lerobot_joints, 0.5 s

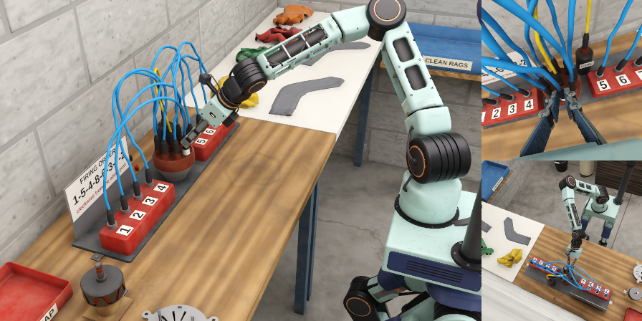R joints -125 -48 -104 108 -88 42 63, 665 -7 146, 64 1 -77, -1 -100 -2, 13. Torso joints 311. Base. Camera 52 1093 924, 32 -76 -56, -93 -38 -2
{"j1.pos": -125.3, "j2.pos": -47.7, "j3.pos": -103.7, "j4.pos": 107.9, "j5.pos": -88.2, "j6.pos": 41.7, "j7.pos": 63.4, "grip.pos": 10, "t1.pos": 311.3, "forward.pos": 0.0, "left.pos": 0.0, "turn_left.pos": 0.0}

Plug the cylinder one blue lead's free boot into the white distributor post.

{"j1.pos": -125.2, "j2.pos": -47.6, "j3.pos": -103.7, "j4.pos": 108.1, "j5.pos": -88.4, "j6.pos": 41.6, "j7.pos": 63.7, "grip.pos": 17, "t1.pos": 312.1, "forward.pos": 0.0, "left.pos": 0.0, "turn_left.pos": 0.0}
